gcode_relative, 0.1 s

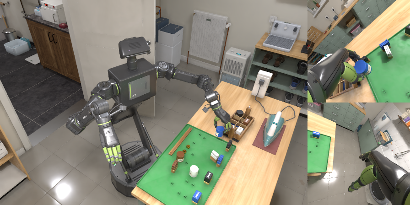R 521 -398 350, 0 0 -100, 99 -16 0, 96, tips 15 -12 123, 21 106 124, 4 106 125, -13 107 122, -28 104 102. L 588 285 158, 0 0 -100, -95 -30 0, 41, tips 15 -20 124, 24 -76 126, 6 -75 125, -10 -42 56, -22 -42 51. Base. Camera 1223 -668 1256, -63 44 -64, 57 82 0

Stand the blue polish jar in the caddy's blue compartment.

T2 G91 G1 X-6.3 Y22.1 Z1.4 A0.0 B0.0 C-0.2 S26.2
